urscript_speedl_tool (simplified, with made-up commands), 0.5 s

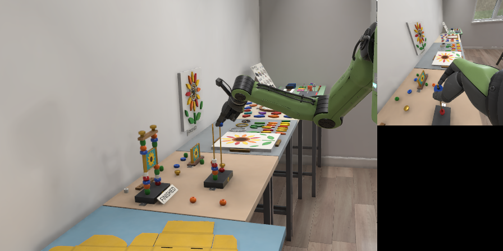R 101 332 1473, -54 80 28, 45 -1 89, 12, tips 16 26 125, 15 63 125, 7 44 68, -10 41 60. Base. Camera 554, -1 22 97, 100 6 0

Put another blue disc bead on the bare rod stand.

speedl(in_tool([-0.127, 0.001, 0.167, 0.24, 0.03, -0.32]), a=5)
rq_move(255)
set_thumb([0.000, 0.005, -0.002])
set_index([0.002, -0.006, -0.002])
set_middle([0.000, 0.000, 0.000])
set_ring([0.000, 0.002, -0.002])
set_base([0.000, 0.000, 0.000])
